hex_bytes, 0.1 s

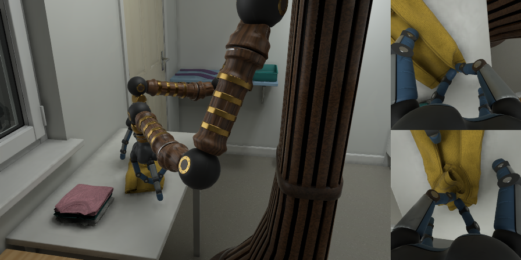R -232 654 1385, 4 100 0, -70 3 72, 0, tips 0 -12 177, 114 0 178, 0 7 174, -114 0 178. L -162 683 1144, 13 99 3, 95 -14 27, 0, tips 0 11 175, 116 0 177, 3 -8 172, -116 0 177. Base. Camera 1521, 0 38 92, 100 1 0

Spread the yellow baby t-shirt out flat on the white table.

81180D82280F80085DFFF8008008008008008008008008008008008008067F08077FE8027EAFFF800800800800800800800800800800800800800800800
